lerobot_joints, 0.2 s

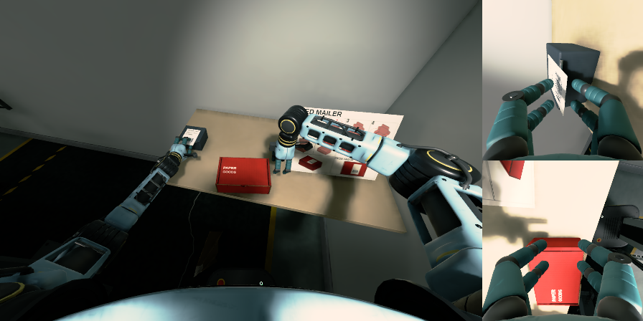R joints 72 36 -82 90 75 -87 -125, 509 -151 151, 1 0 -100, -100 4 -1, 44, tips 19 -30 131, 19 30 131, -19 31 131, -19 -30 131. L joints 25 25 -30 63 -16 -12 53, 697 280 77, 94 -5 -34, -34 2 -94, 25, tips 19 21 131, 19 -21 131, -19 -21 131, -19 21 131. Torso joints 775. Base. Head 0 52. Camera 130 0 668, 61 0 -79, 0 -100 0
{"right_j1.pos": 72.2, "right_j2.pos": 36.1, "right_j3.pos": -81.9, "right_j4.pos": 89.6, "right_j5.pos": 74.9, "right_j6.pos": -87.1, "right_j7.pos": -125.2, "right_grip.pos": 40, "right_thumb_x.pos": 18.7, "right_thumb_y.pos": -30.1, "right_thumb_z.pos": 130.8, "right_index_x.pos": 18.6, "right_index_y.pos": 30.3, "right_index_z.pos": 130.9, "right_middle_x.pos": -18.6, "right_middle_y.pos": 30.7, "right_middle_z.pos": 130.6, "right_ring_x.pos": -18.6, "right_ring_y.pos": -30.1, "right_ring_z.pos": 130.9, "left_j1.pos": 25.0, "left_j2.pos": 25.1, "left_j3.pos": -30.2, "left_j4.pos": 63.0, "left_j5.pos": -16.1, "left_j6.pos": -11.6, "left_j7.pos": 52.6, "left_grip.pos": 23, "left_thumb_x.pos": 18.6, "left_thumb_y.pos": 20.9, "left_thumb_z.pos": 130.9, "left_index_x.pos": 18.6, "left_index_y.pos": -20.7, "left_index_z.pos": 131.3, "left_middle_x.pos": -18.6, "left_middle_y.pos": -21.1, "left_middle_z.pos": 130.9, "left_ring_x.pos": -18.6, "left_ring_y.pos": 20.9, "left_ring_z.pos": 131.2, "t1.pos": 775.0, "forward.pos": 0.0, "left.pos": 0.0, "turn_left.pos": 0.0, "pan.pos": 0.1, "tilt.pos": 52.0}

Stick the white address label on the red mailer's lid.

{"right_j1.pos": 72.2, "right_j2.pos": 36.1, "right_j3.pos": -81.9, "right_j4.pos": 89.5, "right_j5.pos": 74.9, "right_j6.pos": -87.1, "right_j7.pos": -125.2, "right_grip.pos": 40, "right_thumb_x.pos": 18.7, "right_thumb_y.pos": -30.3, "right_thumb_z.pos": 130.9, "right_index_x.pos": 18.6, "right_index_y.pos": 30.5, "right_index_z.pos": 130.7, "right_middle_x.pos": -18.6, "right_middle_y.pos": 31.0, "right_middle_z.pos": 130.6, "right_ring_x.pos": -18.6, "right_ring_y.pos": -30.2, "right_ring_z.pos": 130.5, "left_j1.pos": 25.1, "left_j2.pos": 25.1, "left_j3.pos": -30.3, "left_j4.pos": 62.9, "left_j5.pos": -16.0, "left_j6.pos": -11.7, "left_j7.pos": 52.6, "left_grip.pos": 20, "left_thumb_x.pos": 18.6, "left_thumb_y.pos": 18.4, "left_thumb_z.pos": 130.9, "left_index_x.pos": 18.6, "left_index_y.pos": -17.8, "left_index_z.pos": 131.3, "left_middle_x.pos": -18.6, "left_middle_y.pos": -18.7, "left_middle_z.pos": 130.9, "left_ring_x.pos": -18.6, "left_ring_y.pos": 18.4, "left_ring_z.pos": 131.2, "t1.pos": 775.0, "forward.pos": -0.1, "left.pos": 0.0, "turn_left.pos": 0.0, "pan.pos": 0.0, "tilt.pos": 52.0}
